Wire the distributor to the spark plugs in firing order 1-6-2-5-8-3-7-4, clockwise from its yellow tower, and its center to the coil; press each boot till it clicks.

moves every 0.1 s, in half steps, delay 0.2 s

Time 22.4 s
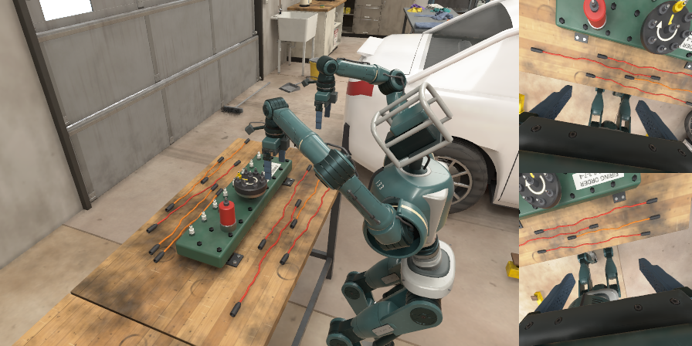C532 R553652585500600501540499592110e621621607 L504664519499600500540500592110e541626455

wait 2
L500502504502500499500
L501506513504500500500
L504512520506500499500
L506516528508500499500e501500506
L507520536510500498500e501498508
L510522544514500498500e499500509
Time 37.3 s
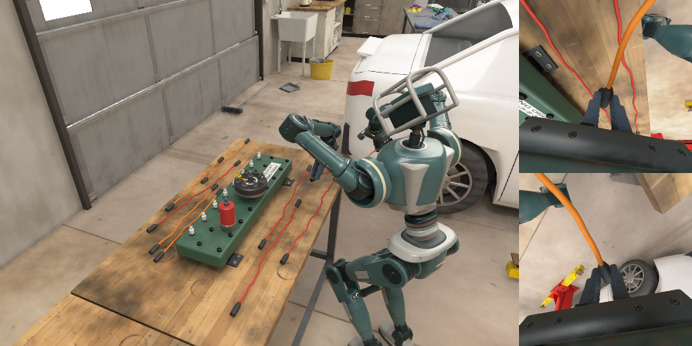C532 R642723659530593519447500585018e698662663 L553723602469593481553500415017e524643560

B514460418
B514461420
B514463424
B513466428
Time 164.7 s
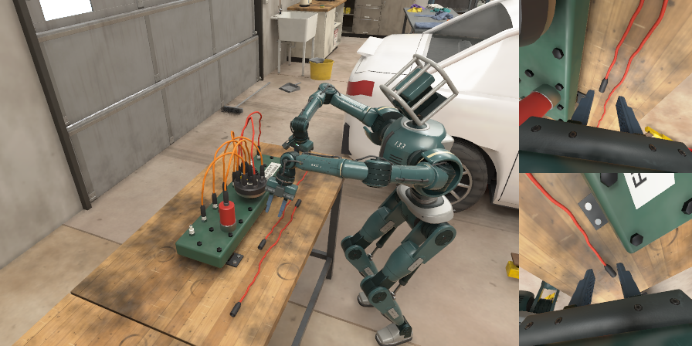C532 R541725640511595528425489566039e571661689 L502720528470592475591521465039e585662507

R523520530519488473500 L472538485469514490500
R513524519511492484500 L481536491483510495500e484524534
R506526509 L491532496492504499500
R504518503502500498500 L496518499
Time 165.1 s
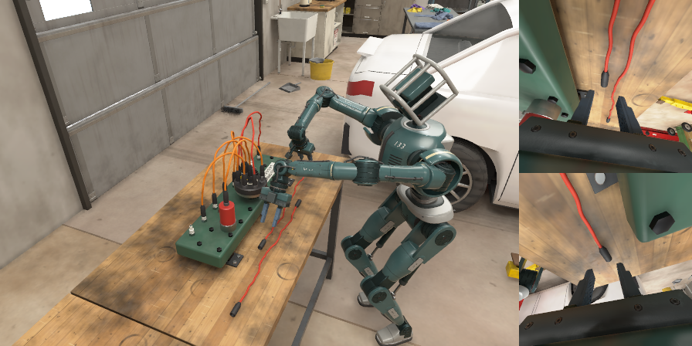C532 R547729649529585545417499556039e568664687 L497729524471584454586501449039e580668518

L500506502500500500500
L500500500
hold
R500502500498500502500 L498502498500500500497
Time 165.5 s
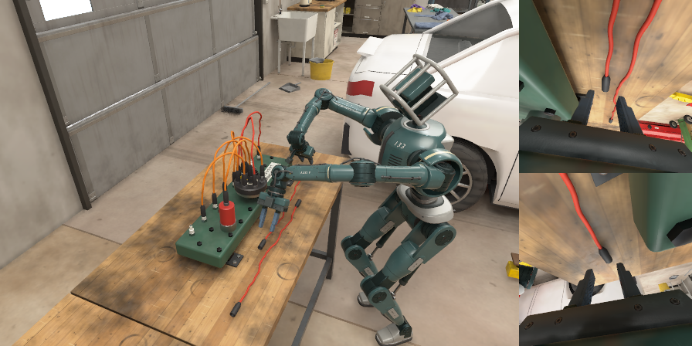C532 R548733650531582547416500555039e567666686 L495733523471583452585499447039e578671520

R503510505495500503500 L495510493504502499500
R506520511493498505500 L492520488507502497500
R511536520493498507500e515508529 L487534479509502497500
R512548524491500506500 L484546475509504497500
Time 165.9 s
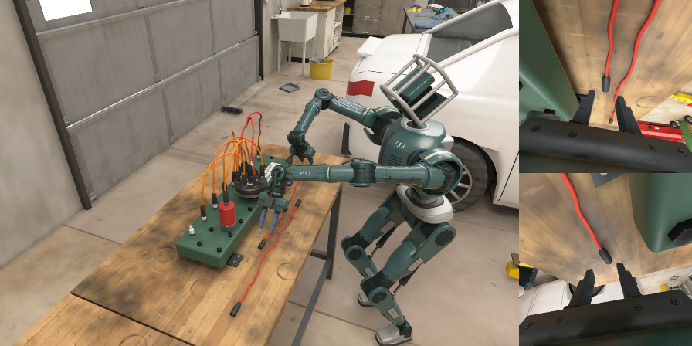C532 R548734651530584546416500555039e568667687 L495734523471583453585499447036e578671520

R510548522 L486550477507504497500
R509542516 L490542486
R507532507 L495532493
R503520505 L497520495
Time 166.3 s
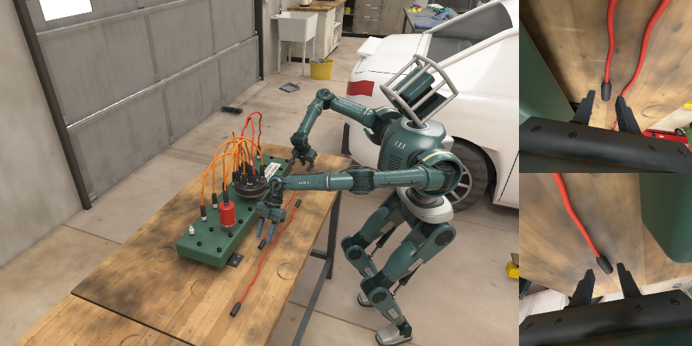C532 R550742655527587542416500554039e571670693 L492742518472586458583500445036e578678519

R502510502 L498510498
hold
hold
R500500500500500500461 L500502500500498500464
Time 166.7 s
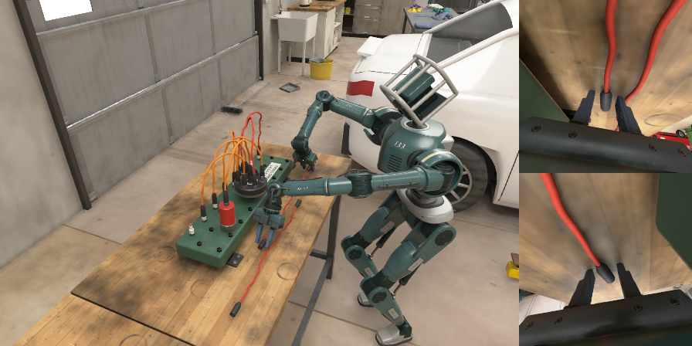C532 R551747656527587542416500554039e571672694 L492747517472587458583500445036e577682520

hold
L500502500500500500500
hold
hold
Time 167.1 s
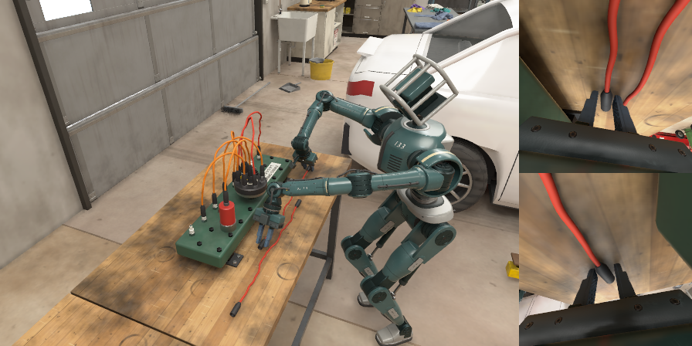C532 R551747656527587542416500554025e571672694 L491747517472587458584500445022e577682520

hold
R500498500 L502498498
R498486498496498501500 L502486500505500497500
R497468495491496503500 L502468502509498495500
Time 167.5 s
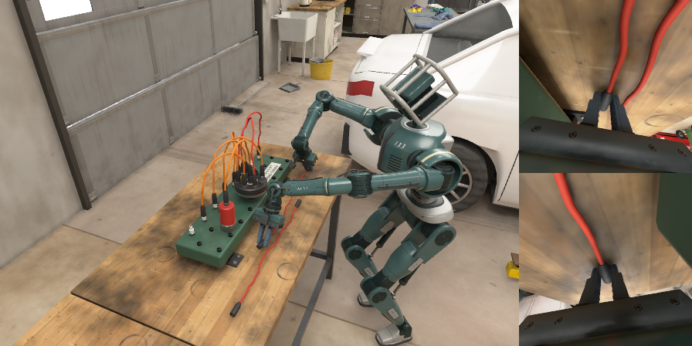C532 R551747656527587542416500554018e571672694 L491747517472587458583500445018e577682520

R495446491487494506500 L502446511513492494500
R494434487484490509500 L507434516516488493500
R493440484484486509500e522470516 L509440518516488493500
R492456486489488506500e513480508 L508454514511488494500
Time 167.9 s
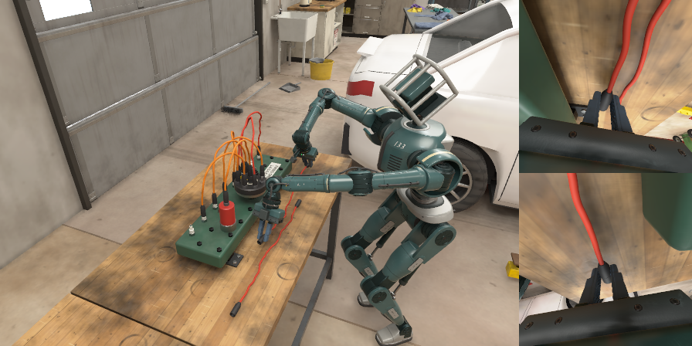C532 R551739655522591536414501551018e573670697 L492739518477590464586501448018e577679520

R495478493e506490503 L505478509507492495500
R498494498498498500500
L500500500
hold
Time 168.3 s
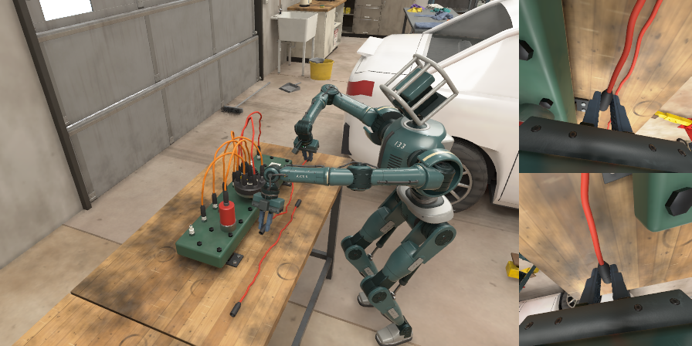C532 R549731653517593531411501545018e576666699 L494731520483593469589501454018e577676523

R498498500
R496494501497502504500 L504496501503494505500
R495488503495506507500 L508490503508488510500e512472466
R491478505490510512500 L516480503515478517500
R487470506487514518500 L523474506521470520500
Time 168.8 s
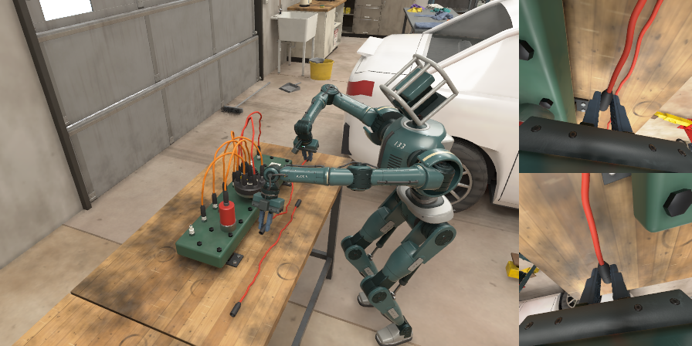C532 R549731653516594531411501545018e577665700 L494731521482593469589502455018e577676522

R484466507484518522500 L527470509526464525500
R484462507484518522500 L528468511528462527500
R482460509484518522500 L528466511530460528500
R482460509484518524500 L528466511530460528500
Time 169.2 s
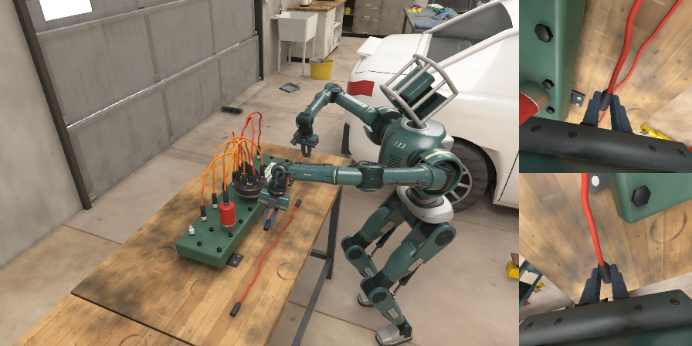C532 R547725654507597521416495554018e582665705 L498726522473594478595521475018e583667509

R481460507484520524500 L525466510528458527500
R481462505484520522500 L522466512528458527500
R479462502484520524500 L516468515528458525500e532478469
R480464500486520524500 L511466518530460524500e526480478
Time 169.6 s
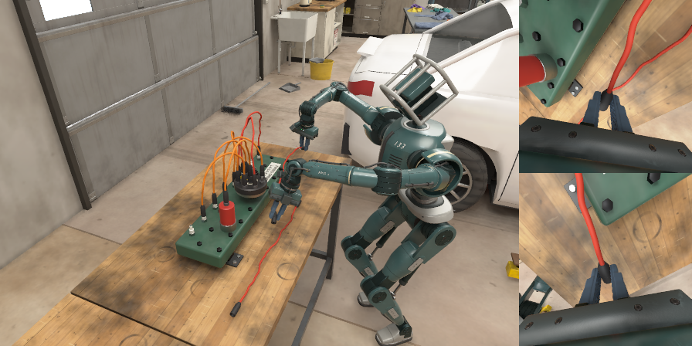C532 R543717656493599509426489566018e590666712 L503719524459590487590542509018e592662496

R478464496486520524500 L506466523530460524500
R475466490488520524500 L503466531530458524500
R473464483485520526500 L501464543530458524500
R470466476483520527500 L501464553530458524500
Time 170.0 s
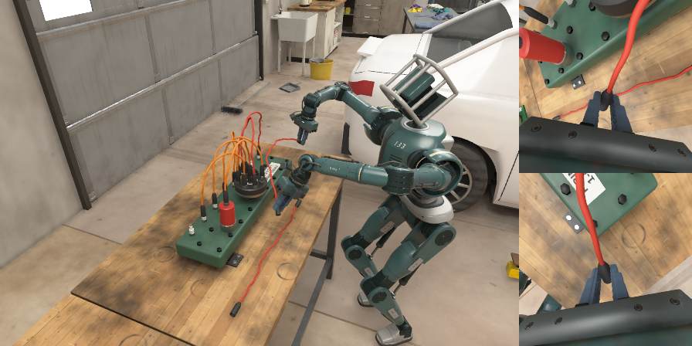C532 R539709656477597501438485577018e594667715 L506712528446584492574552543018e598658490

R469468470481520529500e504490499 L503464563530458526500
R468466464480518531500 L506464572528458525500
R470464460478518531500 L506466580528460527500e478476547
R472464461476516532500 L507466587528460527500e474476556
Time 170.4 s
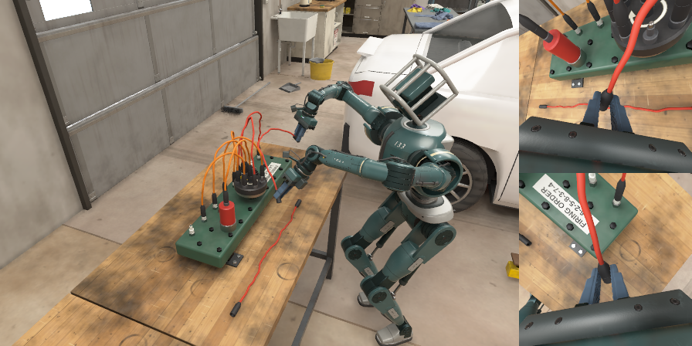C532 R532702651458591494454484587018e595667716 L506704539434575491547550573018e597655492

R472466461476516532500 L506468590530460528500e470480568
R472466461478516533500 L506470592530460528500
R474470461482516531500 L505474588526462527500
R480476462485516528500 L506480582522468524500
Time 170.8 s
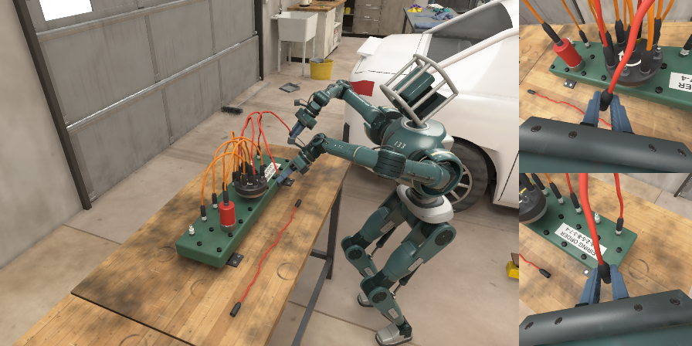C532 R526695643437577487468490594018e595665715 L508697556424564485515539591018e592650504

R496486465486512524500 L504484580519474522500
R506492468488510524500 L501486573515478521500e479500584
R488500476490508521500 L488486559513478517500e484502576
R457508480493508515500 L471482539512480512500
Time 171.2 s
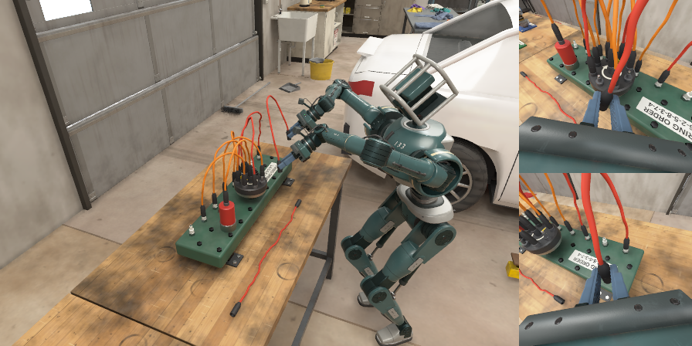C532 R523690635422561487480496598018e591664712 L509692574419553476487523597018e586650521

R420518484497506508500 L452480518513482508500
R395524487499506506500e456500462 L443478502513484506500
R386526492e456502460 L438478493511486504500
R389524495500502502500e459502458 L441478490510486502500
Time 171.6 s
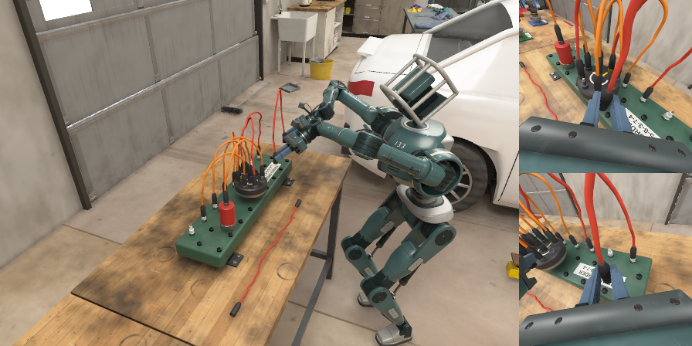C532 R515691630415551489486499599018e585664708 L504689583418548469471512595018e583651535

R401524497498502500500 L447484489508488501500
R413524497 L455490490508490501500
R427530497 L463500491506492501500
R440534497500502500500 L469508492506494501500
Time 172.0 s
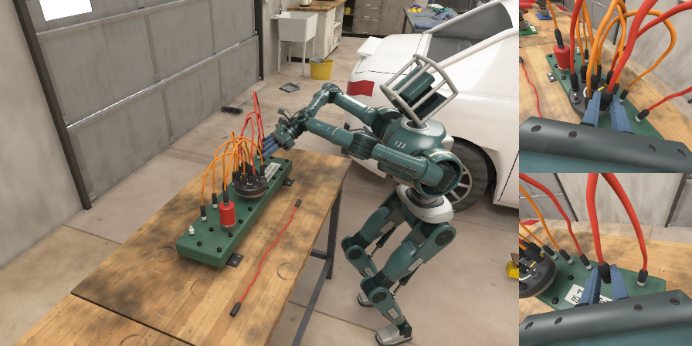C532 R492696629414550490489500599018e576664699 L491685581421549464461504592018e581655542

R462534499 L481518495
R482530499 L491524496
R496518501 L498516500
L500506500
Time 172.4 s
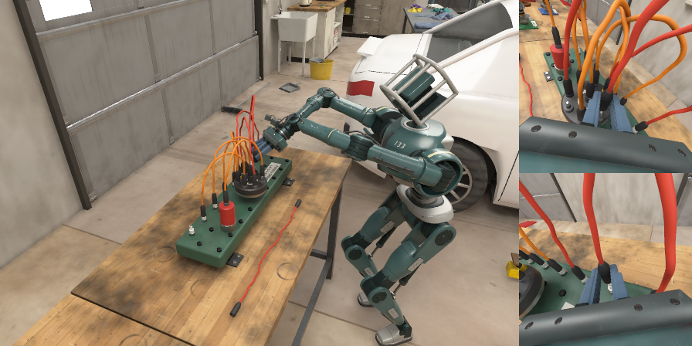C532 R479703628414550491490500599018e571668693 L485686580422550462456500590018e580660546

L500500500500498500500
hold
hold
hold
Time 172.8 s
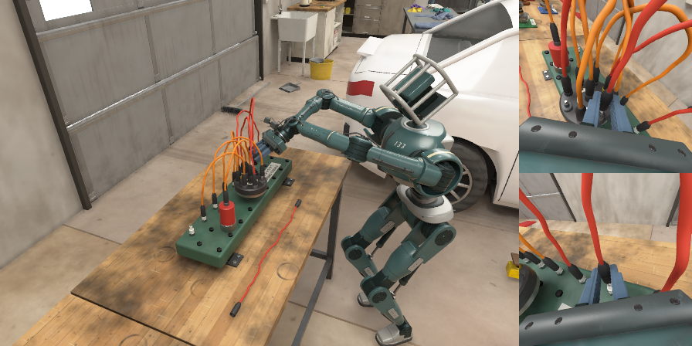C532 R479705628414550491490500599018e570669693 L484688579422550462456500590018e579661546

hold
hold
R500508500 L502508502
R500516500e498500498 L501514504
R500522498 L502520502
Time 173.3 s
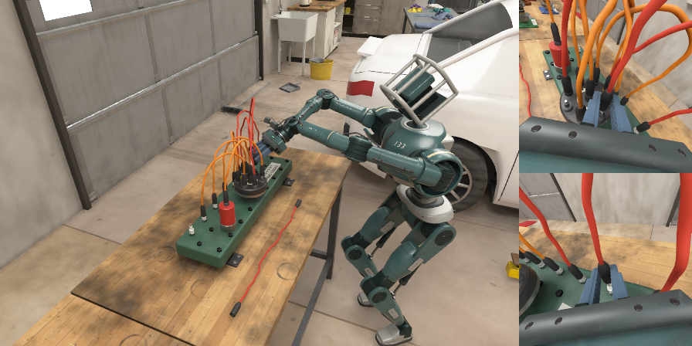C532 R479705628414550491490500599018e570669693 L484689579422550462456500590018e579661547

R500520498 L500520502
R502520500 L500518500
R500520500 L500518500e500502500
R500522500 L500522500e500502500
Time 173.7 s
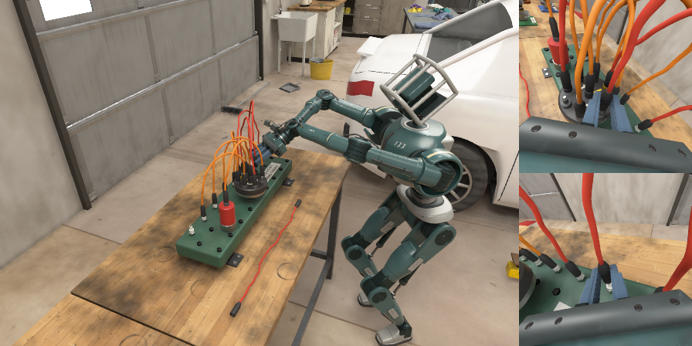C532 R479709628414550491490500599018e570670692 L485692580422550462456500590018e579663546

R500526500 L500526500
R500540500 L500538500
R500560500 L500554500
R500568502 L500560500
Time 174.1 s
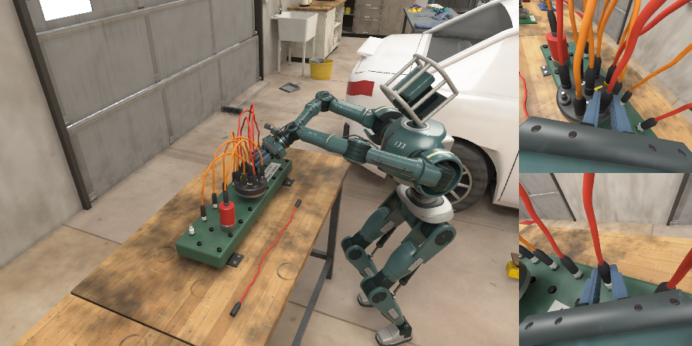C532 R479713628413549491490500599018e569672692 L485696580422549461456500590018e579663546

R500576502 L498568500
R500578502 L498568500
hold
hold
